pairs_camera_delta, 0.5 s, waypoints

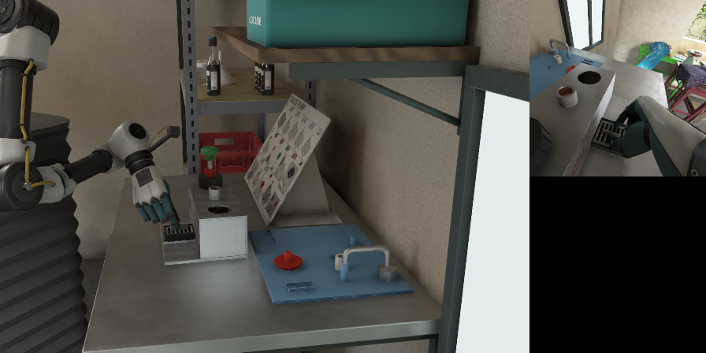R -203 102 1275, 42 84 33, 15 29 -94, 7, tips 15 31 124, 16 62 125, 7 44 74, -10 40 66, -21 39 60. Base. Camera 517, 0 -96 -29

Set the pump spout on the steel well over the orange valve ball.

position x=+16 y=-89 z=-22 rotation rx=-11.7 ry=-19.7 rz=-22.1 grip=+1 thumb thumb_x=+0 thumb_y=+0 thumb_z=+0 index index_x=+0 index_y=+1 index_z=+0 middle middle_x=+0 middle_y=+0 middle_z=+0 ring ring_x=+0 ring_y=+0 ring_z=+0 little little_x=+0 little_y=+0 little_z=+0 | base forward=+0 left=+0 turn_left=+0.0
